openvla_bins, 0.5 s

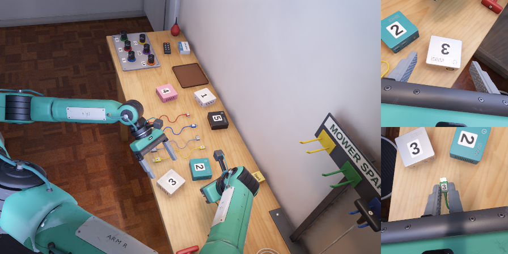R 51 199 1014, -40 24 88, 79 -39 47, 13. L -93 130 1064, 48 85 22, -66 51 -55, 93. Camera 967, 12 -65 -75

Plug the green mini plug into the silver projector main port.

118 145 144 134 104 103 0 128 128 128 128 128 128 216
